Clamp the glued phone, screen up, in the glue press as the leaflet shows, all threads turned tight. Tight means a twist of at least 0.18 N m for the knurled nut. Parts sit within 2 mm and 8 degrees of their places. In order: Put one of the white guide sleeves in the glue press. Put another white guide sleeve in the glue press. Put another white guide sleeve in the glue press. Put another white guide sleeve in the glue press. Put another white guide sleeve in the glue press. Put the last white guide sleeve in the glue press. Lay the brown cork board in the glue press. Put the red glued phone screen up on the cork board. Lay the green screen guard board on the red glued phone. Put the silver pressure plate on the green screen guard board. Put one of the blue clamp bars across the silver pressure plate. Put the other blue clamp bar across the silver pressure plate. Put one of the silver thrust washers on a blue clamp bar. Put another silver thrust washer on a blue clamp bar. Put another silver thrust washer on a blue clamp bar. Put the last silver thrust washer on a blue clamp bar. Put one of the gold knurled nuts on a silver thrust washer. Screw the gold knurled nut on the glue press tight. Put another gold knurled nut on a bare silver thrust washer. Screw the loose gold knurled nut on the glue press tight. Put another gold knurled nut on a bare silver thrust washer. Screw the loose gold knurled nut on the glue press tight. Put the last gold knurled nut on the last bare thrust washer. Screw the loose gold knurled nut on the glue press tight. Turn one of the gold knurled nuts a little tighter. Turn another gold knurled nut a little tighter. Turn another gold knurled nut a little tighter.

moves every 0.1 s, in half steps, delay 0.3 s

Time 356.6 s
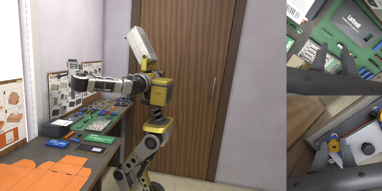C513 R474615708500600500449500414032e544551693 L393581542500600500470500595027e425543479

R500500500500386500500
R500500500500386500500
R500500500500388500500
R500500500500388500500
R500500500500388500500
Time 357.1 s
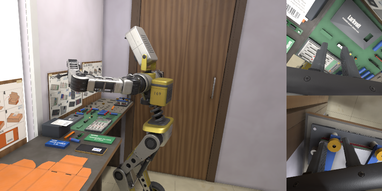C513 R474615708500600500538500407032e544552693 L393581542500600500470500595027e425543479

R500500500500386500500
R500500500500386500500e501494503
R500500500500388500500
R500500500500388500500
R502500501500388500500
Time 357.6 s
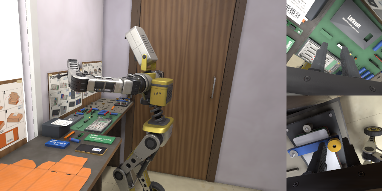C513 R474615708500600500599500485032e544552693 L393581542500600500470500595027e425543479

R500500500500388500500
R500500500500394500500
R500500500500432500500
R500500500500482500484
R500500500500542500500
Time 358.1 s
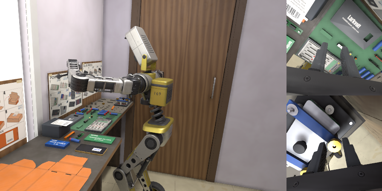C513 R474615708500600500564500577032e544552693 L393581542500600500470500595027e425543479

R498500499500588500500
R500500500500608500500
R498500499500612500500e499494502 Le502500501
R498500499500614500490
R498500499500614500500
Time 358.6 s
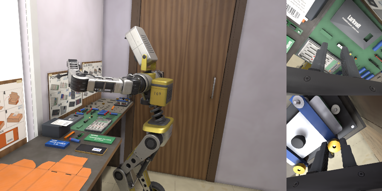C513 R474615708500600500566500575023e544552693 L393581542500600500470500595027e425543479

R498500499500612500500
R498500499500612500500
R498500499499612502500
R498500499499612502500
R498500499500614500500
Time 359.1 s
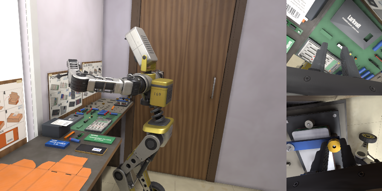C513 R474615708500600500598500483023e544551693 L393581542500600500470500595027e425543479

R498500499500614500500
R498500499499612502500
R498500499499612502500e501494503
R498500499500614500500 Le498504503
R498500499500606500500
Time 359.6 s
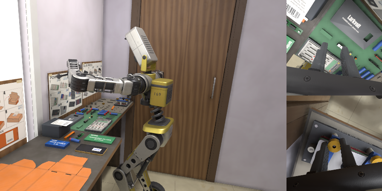C513 R474615708500600500536500407023e544552693 L393581542500600500470500595027e425543479

R498500499500566500500
R498500499500526500500
hold
hold
R498500499500452500510
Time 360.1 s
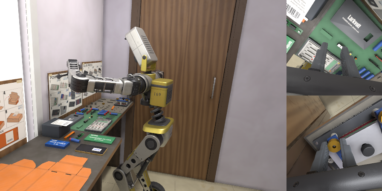C513 R474615708500600500449500414023e544552693 L393581542500600500470500595027e425543479

R498500499500406500509
R500500500500386500500
R502502501500388500500
R502500501500388500500e502496501
R499500502500388500500
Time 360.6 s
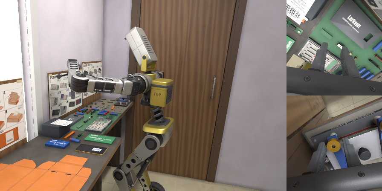C513 R474615708500600500477500403032e544552693 L393581542500600500470500595027e425543479

R499500502500388500500
R500502500500386500500
R500500500500386500500
R500498500500388500500
R500500500500388500500
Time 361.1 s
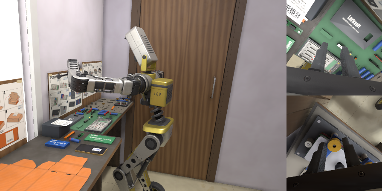C513 R474615708500600500571500430032e544552693 L393581542500600500470500595027e425543479

R501500498500388500500e501494503
R500500500500386500500
R500500500500386500500
R500502500500388500500
R500500500500396500500
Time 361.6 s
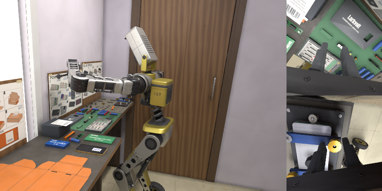C513 R474615708500600500597500525032e544552693 L393581542500600500470500595027e425543479

R500500500500434500500
R500500500500482500484
R500500500500540500500
R500500500500586500500
R500500500500610500500
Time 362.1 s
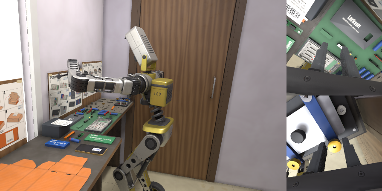C513 R474615708500600500540500592032e544552693 L393581542500600500470500595027e425543479

R500500500500614500500
R498500499500612500490
R498500499500612500500e499494502
R498500499500614500500
R498500499500614500500
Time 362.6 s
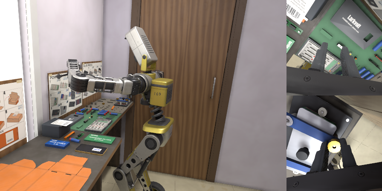C513 R474616709500600500590500543023e544552693 L393581542500600500470500595027e425543479

R498500499500612500500
R498500499500612500500
R498500499500612500500
R498500499499612502500
R498500499499614502500
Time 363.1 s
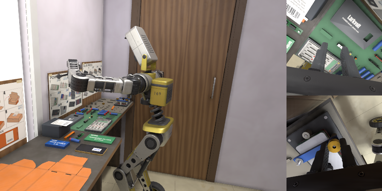C513 R474616708500600500583500445023e544551693 L393581542500600500470500595027e425542479

R498500499500614500500
R498500499500612500500
R498500499500604500500e499494502 Le502500501
R498500499500568500500
R498498499500520500510
